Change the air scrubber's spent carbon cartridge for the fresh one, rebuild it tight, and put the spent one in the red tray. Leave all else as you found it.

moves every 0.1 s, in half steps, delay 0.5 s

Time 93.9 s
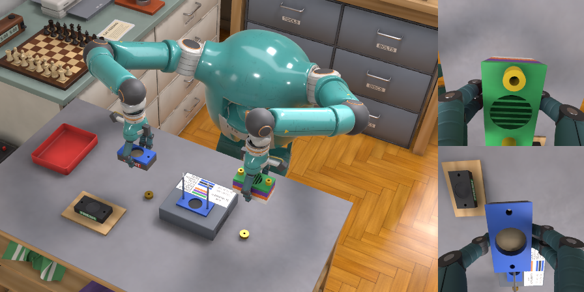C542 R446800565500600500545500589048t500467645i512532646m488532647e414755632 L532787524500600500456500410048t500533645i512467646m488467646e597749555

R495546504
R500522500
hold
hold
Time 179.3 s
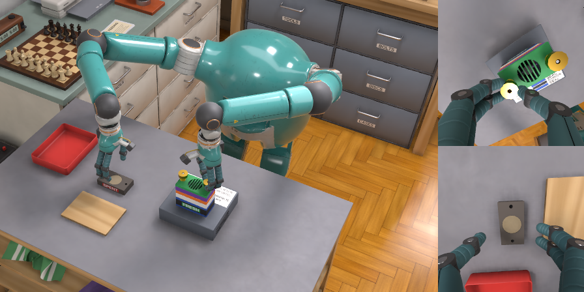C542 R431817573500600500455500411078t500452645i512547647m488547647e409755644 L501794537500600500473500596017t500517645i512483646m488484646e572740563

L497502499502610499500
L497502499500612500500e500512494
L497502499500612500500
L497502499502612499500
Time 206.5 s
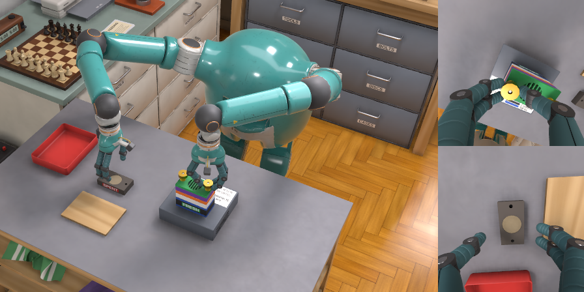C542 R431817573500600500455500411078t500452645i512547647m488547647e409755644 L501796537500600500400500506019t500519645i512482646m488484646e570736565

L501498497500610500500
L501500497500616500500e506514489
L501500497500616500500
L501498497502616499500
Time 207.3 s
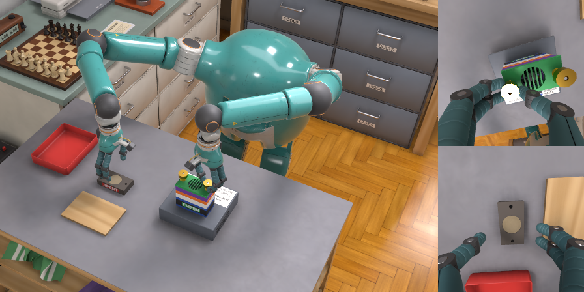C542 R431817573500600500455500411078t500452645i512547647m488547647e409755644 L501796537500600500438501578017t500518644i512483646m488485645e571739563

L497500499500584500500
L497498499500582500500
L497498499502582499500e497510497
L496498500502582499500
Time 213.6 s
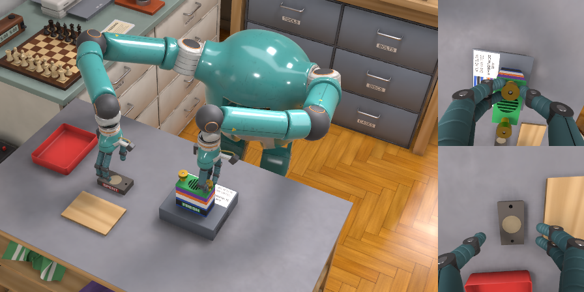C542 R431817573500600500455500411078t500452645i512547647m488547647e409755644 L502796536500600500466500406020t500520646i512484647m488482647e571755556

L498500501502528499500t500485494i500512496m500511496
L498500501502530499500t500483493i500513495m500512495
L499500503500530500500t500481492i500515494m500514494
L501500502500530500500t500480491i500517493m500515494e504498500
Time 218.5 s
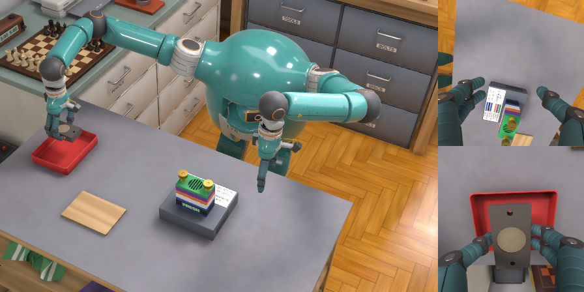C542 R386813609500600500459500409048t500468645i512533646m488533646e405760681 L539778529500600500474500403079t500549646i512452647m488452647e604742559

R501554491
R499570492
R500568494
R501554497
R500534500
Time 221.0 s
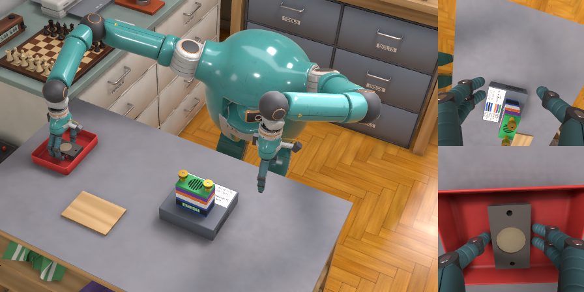C542 R386832607500600500459500409064t500460645i512541646m488541646e404761679 L539778529500600500474500403079t500549646i512452647m488452647e604742559

R500442500i500497500m500497500
R502416506i500497500m500496500
R508406525i500497500
R517410547
R521422563e509508554
R523438566
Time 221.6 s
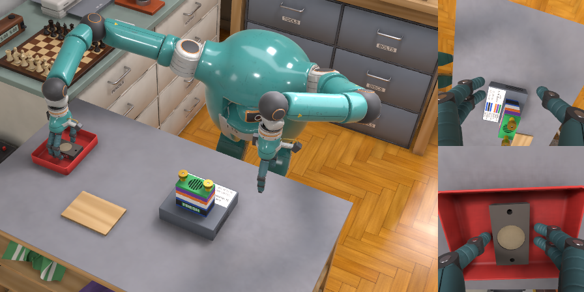C542 R386828607500600500459500409066t500460645i512543647m488543647e405761679 L539778529500600500474500403079t500549646i512452647m488452647e604742559

R519456553
R512474534
R503488514
hold
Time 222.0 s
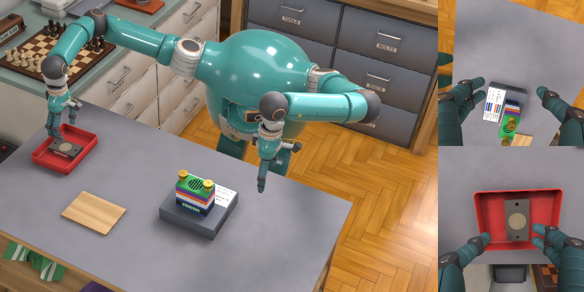C542 R387811612500600500459500409063t500460645i512540647m488540647e406760685 L539778529500600500474500403079t500549646i512452647m488452647e604742559

hold
hold
hold
hold
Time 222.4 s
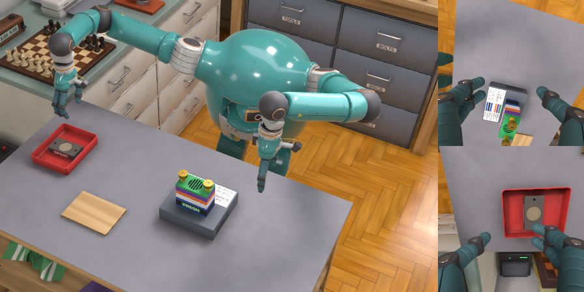C542 R391800624500600500459500409063t500460645i512540647m488540647e408762694 L539778529500600500474500403079t500549646i512452647m488452647e604742559

hold
hold
hold
hold
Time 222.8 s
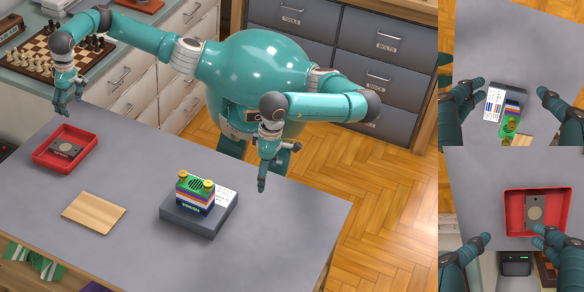C542 R391800624500600500459500409063t500460645i512540647m488540647e408762694 L539778529500600500474500403079t500549646i512452647m488452647e604742559

hold
hold
hold
hold
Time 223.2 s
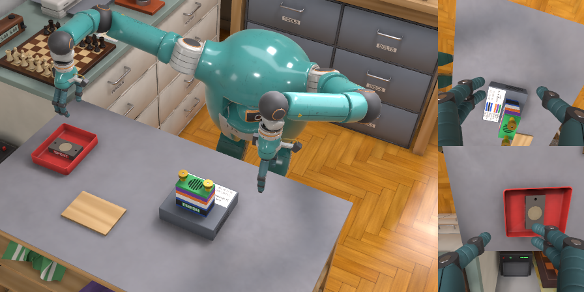C542 R391800624500600500459500409063t500460645i512540647m488540647e408762694 L539778529500600500474500403079t500549646i512452647m488452647e604742559

hold
hold
hold
hold
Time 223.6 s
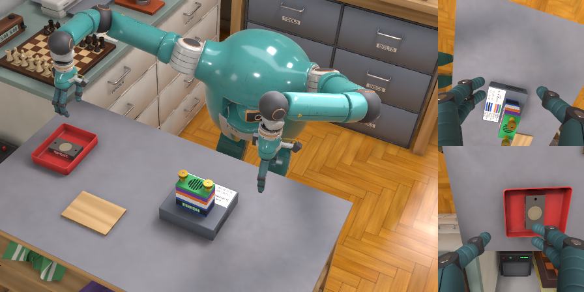C542 R391800624500600500459500409063t500460645i512540647m488540647e408762694 L539778529500600500474500403079t500549646i512452647m488452647e604742559

done
